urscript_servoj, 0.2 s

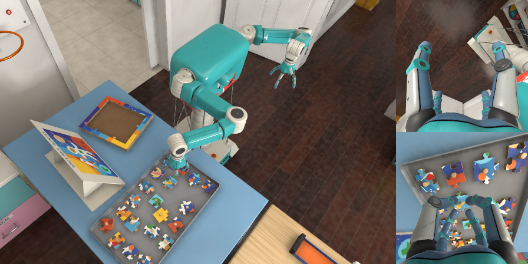R joints 96 12 104 122 -92 -93 -62, 273 -542 107, 0 0 -100, 59 -80 0, 25, tips 0 -20 123, 18 0 123, 0 18 123, -18 0 123. L joints 80 59 -43 122 -75 110 -7, 368 204 211, 0 0 -100, 0 -100 0, 126, tips 0 73 123, 73 0 123, 0 -73 123, -73 0 123. Torso joints 330. Base. Camera 696 -984 1277, -34 47 -82, 76 64 5
servoj([1.6732, 0.2177, 1.8172, 2.1272, -1.5992, -1.6186, -1.0835]) # right
rq_move(205) # right
set_thumb([0.000, -0.020, 0.123]) # right
set_index([0.018, 0.000, 0.123]) # right
set_middle([0.000, 0.018, 0.123]) # right
set_ring([-0.018, 0.000, 0.123]) # right
servoj([1.4049, 1.0244, -0.7551, 2.1307, -1.3131, 1.9214, -0.1236]) # left
rq_move(0) # left
set_thumb([0.000, 0.073, 0.123]) # left
set_index([0.073, 0.000, 0.123]) # left
set_middle([0.000, -0.073, 0.123]) # left
set_ring([-0.073, 0.000, 0.123]) # left
set_torso([0.330])
set_base([0.000, 0.000, 0.0000])

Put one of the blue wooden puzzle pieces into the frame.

servoj([1.6686, 0.1745, 1.8359, 2.1837, -1.5770, -1.6092, -1.1816]) # right
rq_move(202) # right
set_index([0.020, 0.000, 0.123]) # right
set_middle([0.000, 0.020, 0.123]) # right
set_ring([-0.020, 0.000, 0.123]) # right
set_base([0.000, 0.000, 0.0001])
